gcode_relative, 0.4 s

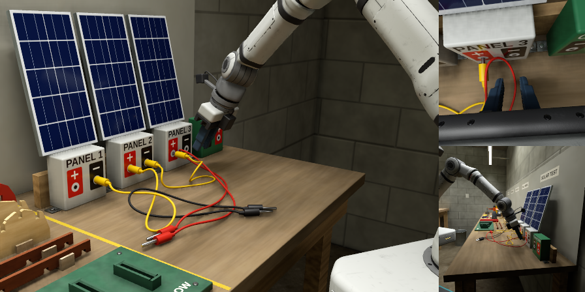R 726 184 68, 38 26 -89, 55 -84 -1, 25. Camera -331 595 375, 88 -39 -26, -39 -92 3

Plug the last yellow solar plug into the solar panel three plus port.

G91 G1 X3.7 Y-1.8 Z-36.1
